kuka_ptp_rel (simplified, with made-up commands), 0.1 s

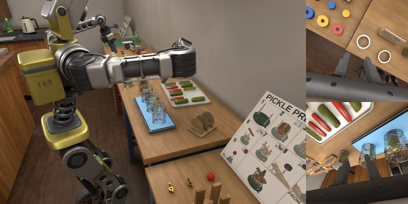R joints 97 39 -99 91 -58 67 89, 461 -76 1013, -12 50 -86, -71 -65 -28, 36. L joints 73 87 -59 112 -92 89 24, 405 420 1062, 29 0 -96, 0 -100 0, 36. Torso joints 436. Base. Camera -88 -828 1413, 46 73 -50, 84 -55 -3

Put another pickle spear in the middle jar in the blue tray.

R: PTP_REL {A1 2.44, A2 -4.11, A3 -3.35, A4 -0.85, A5 -4.55, A6 -1.08, A7 0.96}
L: PTP_REL {A1 -0.04, A2 0.03, A3 -0.03, A4 -0.02, A5 0.00, A6 -0.07, A7 -0.03}
